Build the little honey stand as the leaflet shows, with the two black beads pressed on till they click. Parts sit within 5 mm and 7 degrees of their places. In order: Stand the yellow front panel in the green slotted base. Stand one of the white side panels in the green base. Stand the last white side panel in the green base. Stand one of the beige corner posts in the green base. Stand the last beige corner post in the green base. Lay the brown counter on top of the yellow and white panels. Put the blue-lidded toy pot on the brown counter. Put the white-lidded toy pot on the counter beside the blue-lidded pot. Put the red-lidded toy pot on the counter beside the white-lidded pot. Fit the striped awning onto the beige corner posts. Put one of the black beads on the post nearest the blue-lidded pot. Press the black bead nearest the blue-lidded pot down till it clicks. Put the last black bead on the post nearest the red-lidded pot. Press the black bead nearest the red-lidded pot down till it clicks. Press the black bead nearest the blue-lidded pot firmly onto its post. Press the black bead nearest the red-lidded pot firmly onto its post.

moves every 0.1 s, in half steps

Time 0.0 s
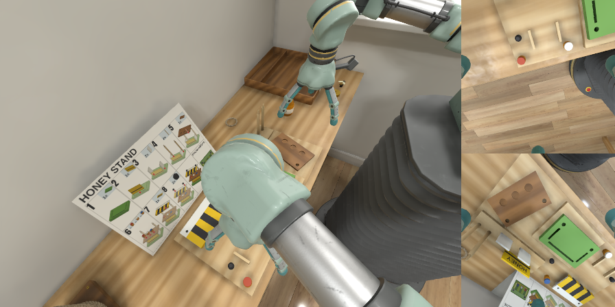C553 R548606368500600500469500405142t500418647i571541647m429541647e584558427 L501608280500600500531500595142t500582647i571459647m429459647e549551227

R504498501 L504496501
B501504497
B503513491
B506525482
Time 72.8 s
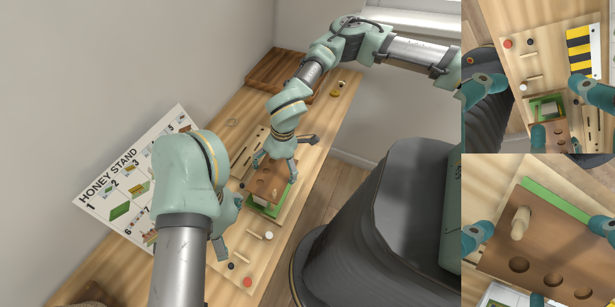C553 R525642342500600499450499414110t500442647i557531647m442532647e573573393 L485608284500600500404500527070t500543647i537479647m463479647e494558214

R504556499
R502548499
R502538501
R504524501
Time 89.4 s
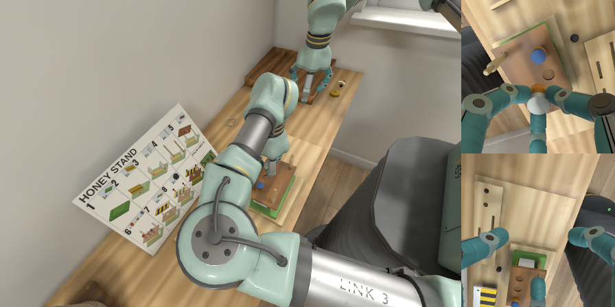C553 R552609391500600500565500424069t500458647i537522646m463521647e618546415 L516626333500600499409501541019t500517646i514492646m484491646e494569267

L501588532
L500574515
L501550504
hold
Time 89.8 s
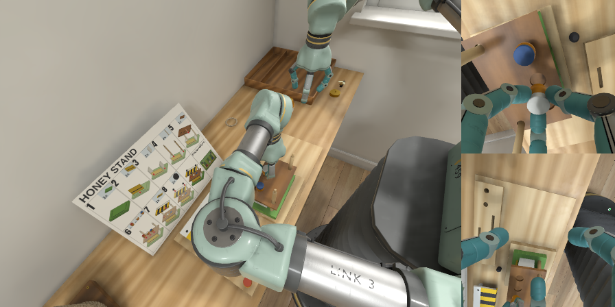C553 R552609391500600500565500424069t500458647i537522646m463521647e618546415 L516639337500600500406500535019t500517646i514492646m484491646e495578270

hold
hold
hold
hold
L501508496
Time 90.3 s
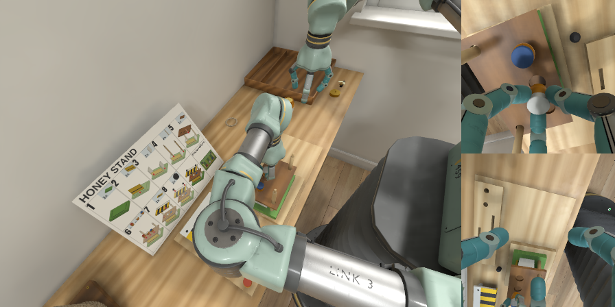C553 R552609391500600500565500424069t500458647i537522646m463521647e618546415 L516641337500600500406500535019t500517646i514492646m484491646e495579270

L502520494
L502524494
L501518496
L501510496
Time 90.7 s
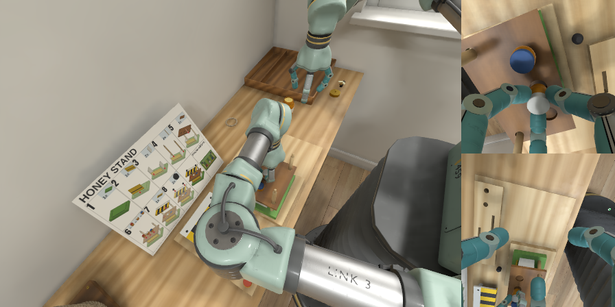C553 R552609391500600500565500424069t500458647i537522646m463521647e618546415 L516644337500600500406500535019t500517646i514492646m484491646e495581270

hold
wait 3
L501498498
L502500499
L502502499
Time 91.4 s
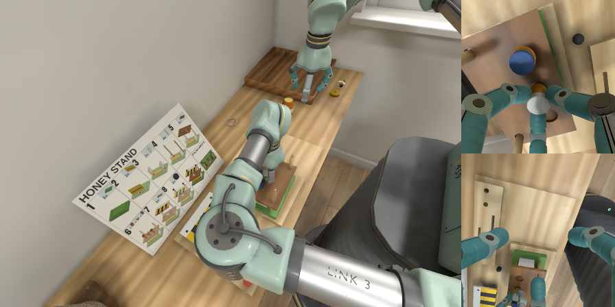C553 R552609391500600500565500424069t500458647i537522646m463521647e618546415 L516645337500600500406500535019t500517646i514492646m484491646e495582270

L502506499
L501510498
L501510498
hold
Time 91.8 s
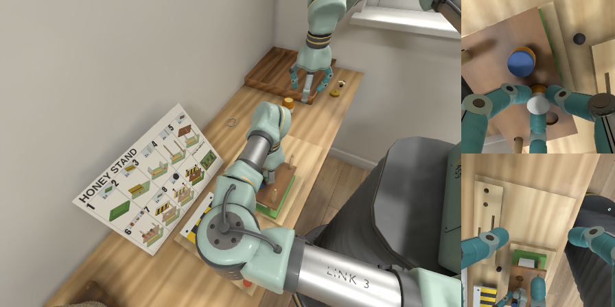C553 R552609391500600500565500424069t500458647i537522646m463521647e618546415 L517647337500600500406500535019t500517646i514492646m484491646e495583270

hold
L501500496
hold
Lm509507495
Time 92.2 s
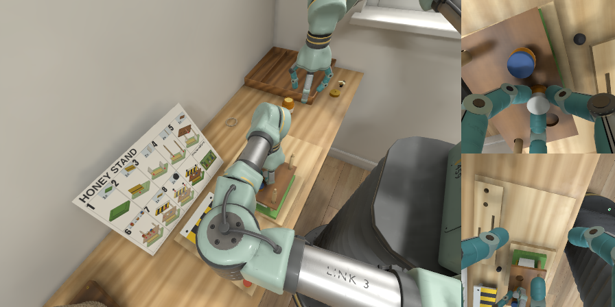C553 R552609391500600500565500424069t500458647i537522646m463521647e618546415 L517647337500600500406500535019t500517646i514492646m484491646e495583270

hold
Lt500495498i495503498m505504498
L501496498t500499500i499500500m501500500
Lt500501500i501499500m499499500
L501494498t500503500i502499500m498498500
L501484498t500504500i503498500m497498500
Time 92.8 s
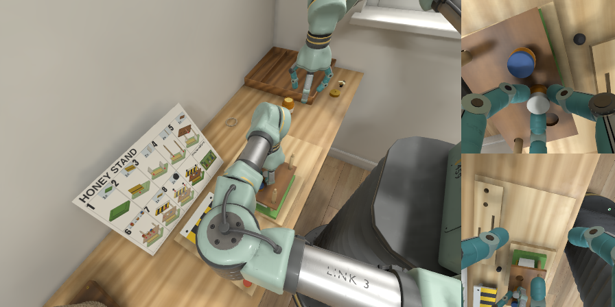C553 R552609391500600500565500424069t500458647i537522646m463521647e618546415 L517647337500600500406500535023t500520647i516491647m482490646e495583270

L501464496t500506500i506497500m495497500
L502434494m496498500
L499402489m498499500
L494384471t500502500i502498500m499499500
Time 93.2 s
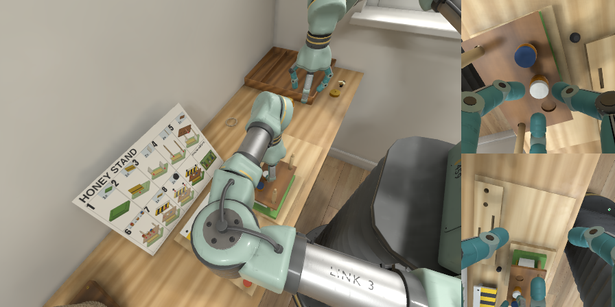C553 R552609391500600500565500424069t500458647i537522646m463521647e618546415 L516637337500600500406500535034t500525647i521488647m478488646e495578270

L486386440
L478412404i501499500
L469450377
L466484359501502498500
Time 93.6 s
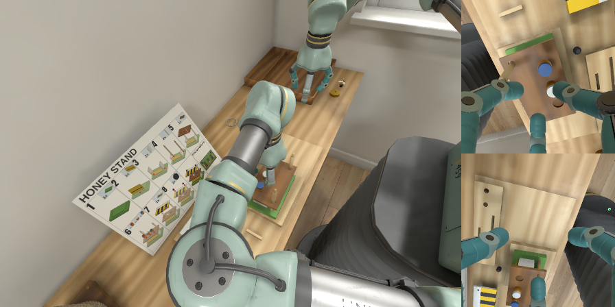C553 R552609391500600500565500424069t500458647i537522646m463521647e618546415 L513624323500600500406500535036t500526647i522487647m478487646e492568258

L463504352
L461514352500502500500
L463518352498502499500
L463520352
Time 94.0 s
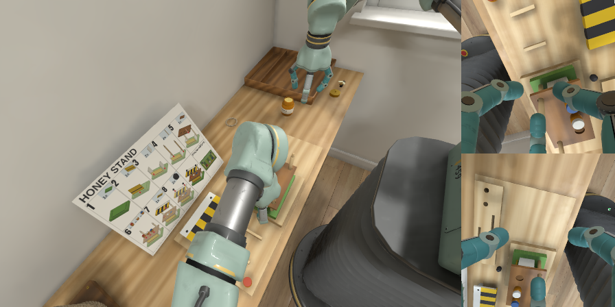C553 R552609390500600500565500424069t500458647i537522646m463521647e618546415 L506626300500600501407500536036t500526647i522487647m478487646e490569235

L464520350498502499500
L463526352
L464538357499504502500
L469560370
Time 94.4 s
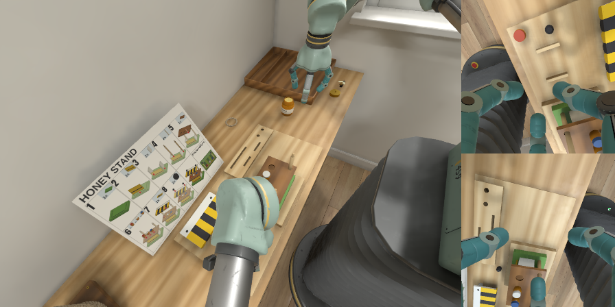C553 R552609390500600500565500424069t500458647i537522646m463521647e618546415 L500631278500600500407500537036t500526647i522487647m478487646e494571210

L474588395
L483612422
L490626454
L496622476
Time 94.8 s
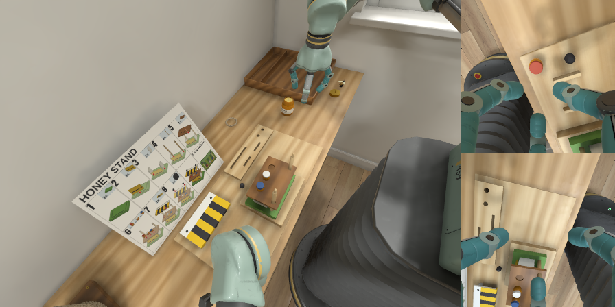C553 R552609390500600500565500424069t500458647i537522646m463521647e618546415 L497648266500600500408500538036t500526647i522487647m478487646e500578196

L500604492
L503574497500500500500
L504542499
hold
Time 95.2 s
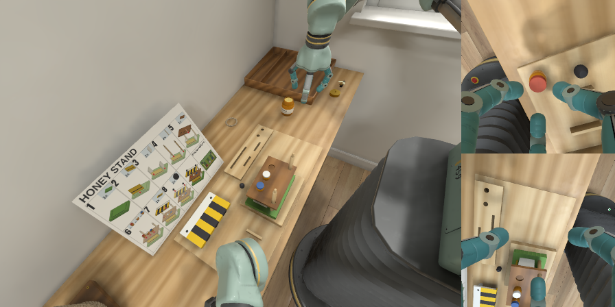C553 R552609390500600500565500424069t500458647i537522646m463521647e618546415 L497660265500600500408500538036t500526647i522487647m478487646e501584197

hold
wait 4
L501496502
hold
hold
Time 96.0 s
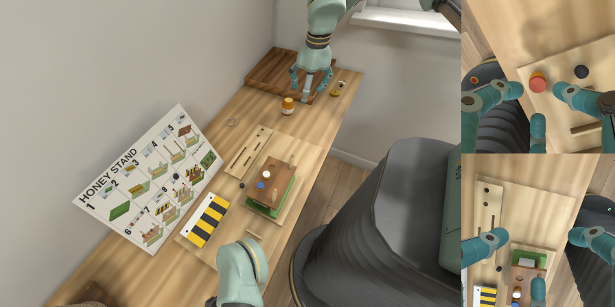C553 R552609390500600500565500424069t500458647i537522646m463521647e618546415 L497660265500600500408500538036t500526647i522487647m478487646e501585197

hold
hold
L502518499
L504540499
L504556499
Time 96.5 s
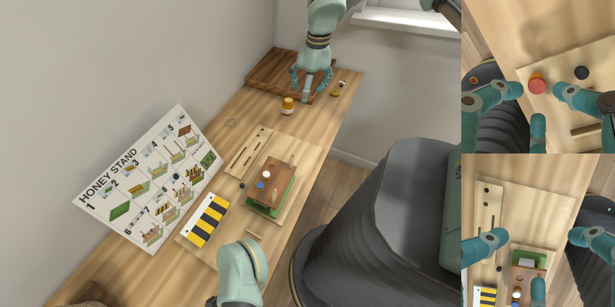C553 R552609390500600500565500424069t500458647i537522646m463521647e618546415 L497662266500600500408500538036t500526647i522487647m478487646e500586197

L504556499t500496500i496502500m503502500
L502542499t500495500i495503500m504502500
L502524499t500495500m504502500
Lt500495500i495503500m504502500
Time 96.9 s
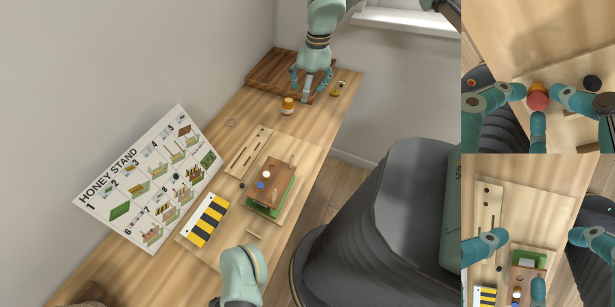C553 R552609390500600500565500424069t500458647i537522646m463521647e618546415 L497670265500600500408500538027t500522647i519489647m481489646e501590198

Lt500495500i495503500m504503500
Lt500495500i495503500
Lt500495500i495503500m504503500
Lt500497499i496503498m503502499
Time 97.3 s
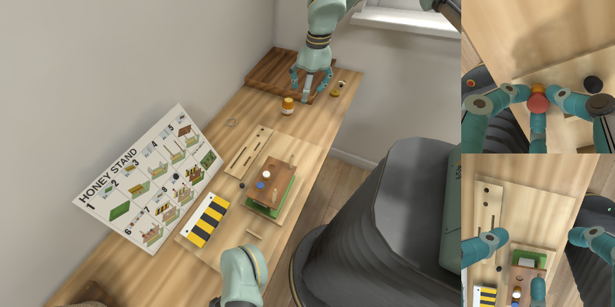C553 R552609390500600500565500424069t500458647i537522646m463521647e618546415 L497671265500600500408500538020t500517648i515491648m483490647e501590198

Lt500494497i492505495m507504496
Lt500491495i488507492m511507493
Li489507493
L502498501m511506495
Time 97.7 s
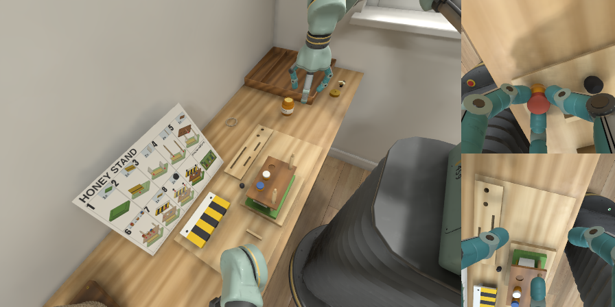C553 R552609390500600500565500424069t500458647i537522646m463521647e618546415 L497671265500600500408500538018t500517647i514492646m484491646e501590198

Lt500492496i490506495
L502494501
L502476501
L502450501
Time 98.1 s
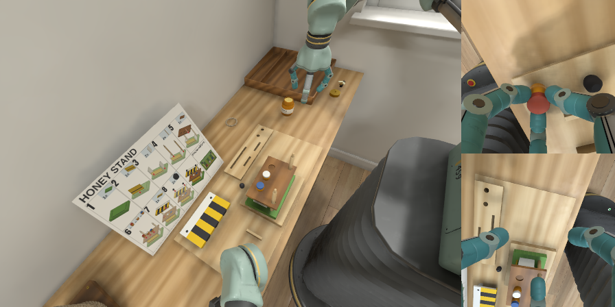C553 R552609390500600500565500424069t500458647i537522646m463521647e618546415 L497669266500600500408500538018t500517646i514492646m484491646e501590198

L502412501
L502382501
L503360503e495434495
L507352510e491428502
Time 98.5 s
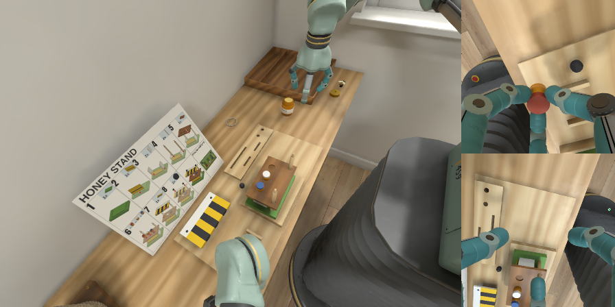C553 R552609390500600500565500424069t500458647i537522646m463521647e618546415 L497652266500600500408500538018t500517646i514492646m484491646e501583196

Re495494496 L515356535
L522370560
L529394594
L535420616498498499500
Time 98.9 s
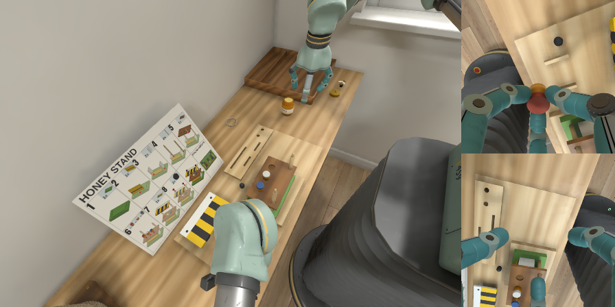C553 R552609390500600500565500424069t500458647i537522646m463521647e618545415 L500633275500600500408500538018t500517646i514492646m484491646e497572203

L541444632
L545458640
L547464642500498500500
L548466645502498501500
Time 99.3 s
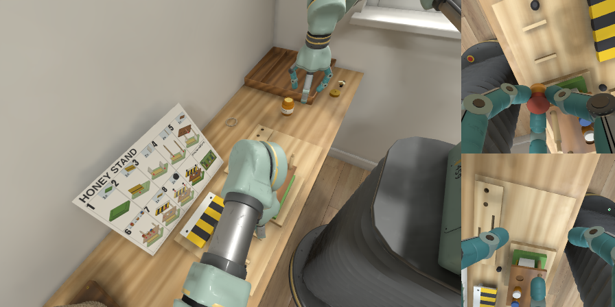C553 R552609391500600500565500424069t500458647i537522646m463521647e618545415 L506626297500600499407500537018t500517646i514492646m484491646e490569226

L548468643
L548468645502498501500
L546468644
L546470644
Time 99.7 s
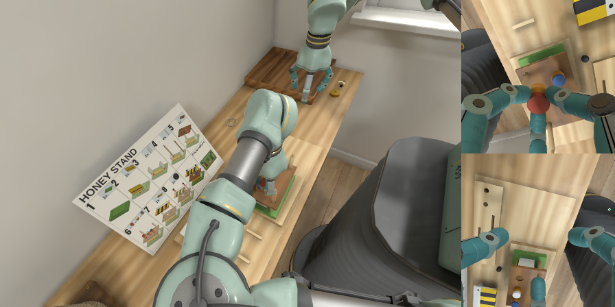C553 R552609391500600500565500424069t500458647i537522646m463521647e618545415 L513622320500600500407500536018t500517646i514492646m484491646e490566250

L547478642500498500500
L546492638
L539522617502498501500
L529552594
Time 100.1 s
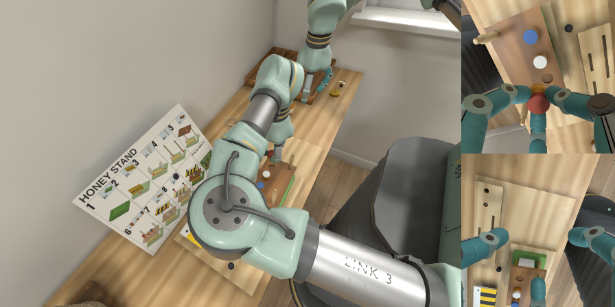C553 R552609391500600500565500424069t500458647i537522646m463521647e618545415 L520622341500600499406500535018t500517646i514492646m484491646e496565273

L520580560
L512592532
L506588514
L503574503
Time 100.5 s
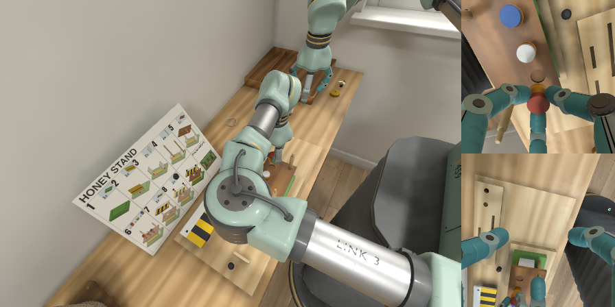C553 R552609391500600500565500424069t500458647i537522646m463521647e618545415 L522635347500600500406500535018t500517646i514492646m484491646e499573280

L502550499
hold
hold
hold
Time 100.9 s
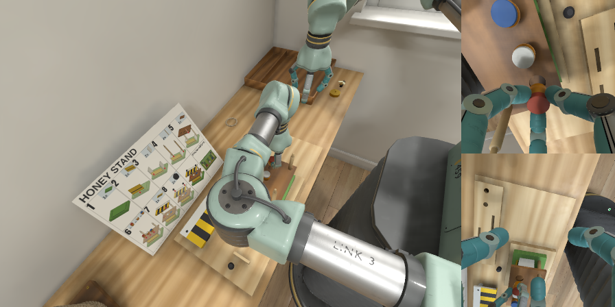C553 R552609391500600500565500424069t500458647i537522646m463521647e618545415 L522640347500600500406500535018t500517646i514492646m484491646e499578280

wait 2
Li490505495m511506494
hold
L499496496
hold
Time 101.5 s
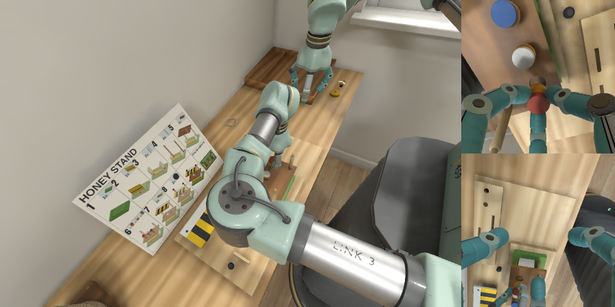C553 R552609391500600500565500424069t500458647i537522646m463521647e618545415 L522640347500600500406500535018t500517646i514492646m484491646e499578280

hold
L501498496
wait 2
L503510497e502520501
L503520497
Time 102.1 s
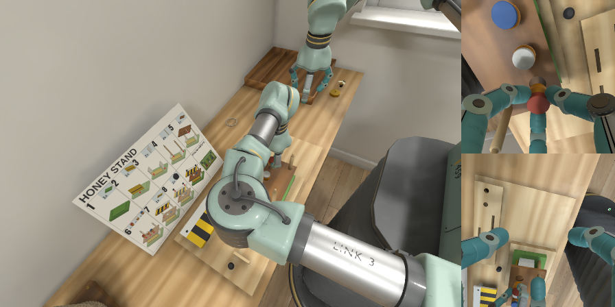C553 R552609391500600500565500424069t500458647i537522646m463521647e618545415 L522641347500600500406500535018t500517646i514492646m484491646e499578280

L503524497
L502518499
L501510498
hold
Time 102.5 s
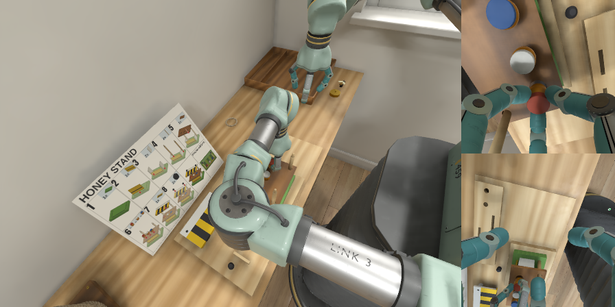C553 R552609391500600500565500424069t500458647i537522646m463521647e618545415 L522644347500600500406500535018t500517646i514492646m484491646e499581280

hold
hold
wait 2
L502500499
L502502499
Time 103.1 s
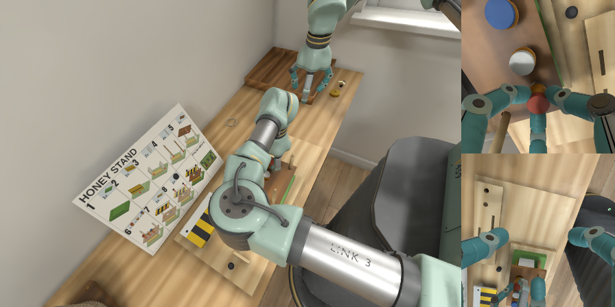C553 R552609391500600500565500424069t500458647i537522646m463521647e618545415 L522645347500600500406500535018t500517646i514492646m484491646e499582280

L502508499
L501510496
L501510496
hold
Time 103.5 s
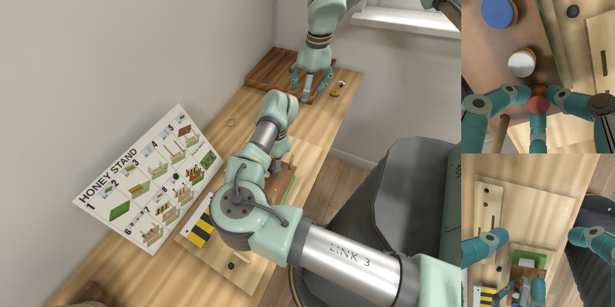C553 R552609391500600500565500424069t500458647i537522646m463521647e618545415 L522646347500600500406500535018t500517646i514492646m484491646e500583280

hold
hold
hold
Lt500495498i494503498m506503497
L501496498t500499500i499500500m501500500
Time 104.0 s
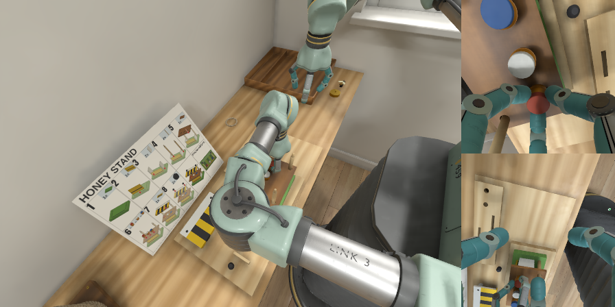C553 R552609391500600500565500424069t500458647i537522646m463521647e618545415 L522647347500600500406500535019t500517646i515491647m484491646e500583280

L501494498t500501500i501499500m499499500
L501490498t500503500i502499500m498499500
L499472496t500504499i503499499m497499499
L494452492500496500500t500499500i499501500m501501500
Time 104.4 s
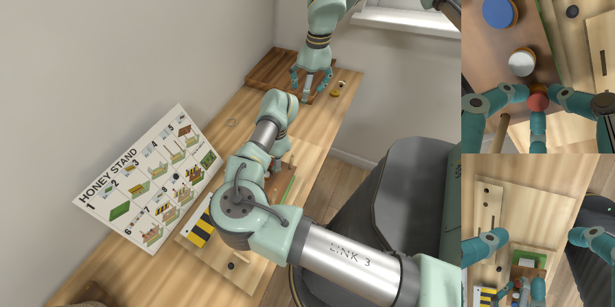C553 R552609391500600500565500424069t500458647i537522646m463521647e618545415 L522645347500600500406500535025t500520646i517490646m482489646e500582280

L468444472500480500500t500507500i506496500m494497500
L437452451500462500500t500515500i513492500m487492500
L406474427500444500500t500524500i521488500m480488500
L387498414500432500500t500527500i524486500m476486500
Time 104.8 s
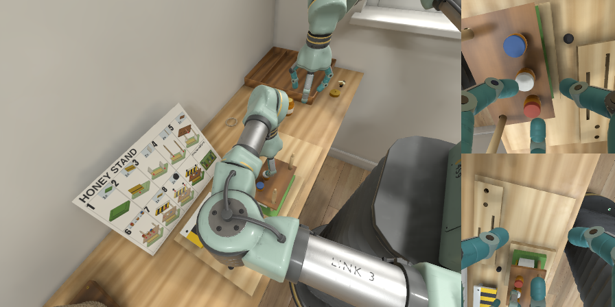C553 R552609391500600500565500424069t500458647i537522646m463521647e618545415 L512638340500600500401500516057t500538647i531482647m468481646e496578273

L379514407500428500500t500527500i525486500m475486500
L377522406500426500500t500524500i523487500m478487500
L377524406500426500500m486492500
L377524406500424500500
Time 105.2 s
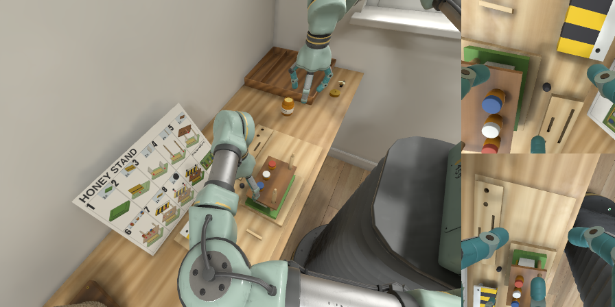C553 R552609391500600500565500424069t500458647i537522646m463521647e618545415 L493642326500600500403500477112t500565647i555468647m444468647e491581257

L375524406500424500500
L375524406500424500500
L376526404500426500500
L377528406500426500500
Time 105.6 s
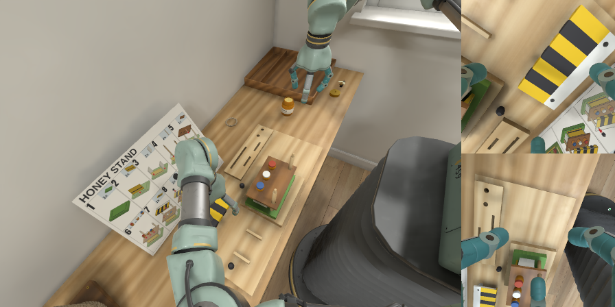C553 R552609391500600500565500424069t500458647i537522646m463521647e618545415 L474646312501600500420501440115t500566647i557467647m444467647e490584244

L384534411499430502500
L397544418499436502500
L425552441499454502500
L455554462499472502500
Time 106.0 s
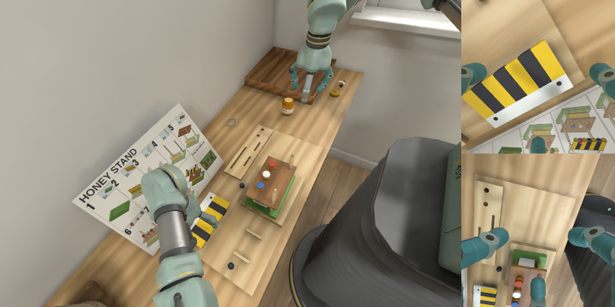C553 R552609390500600500565500424069t500458647i537522646m463521647e618545415 L458653300501600500443500418115t500566647i557467647m444467647e491588238

L480540482
hold
hold
hold
